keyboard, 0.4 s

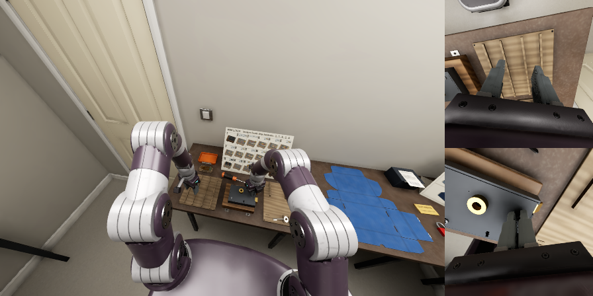R 170 771 415, 0 100 -1, 94 0 34, 8. L -159 700 400, 0 100 0, -85 1 53, 46. Base. Camera 1746, 0 70 71, 100 0 0

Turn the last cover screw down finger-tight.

R> a1 z15
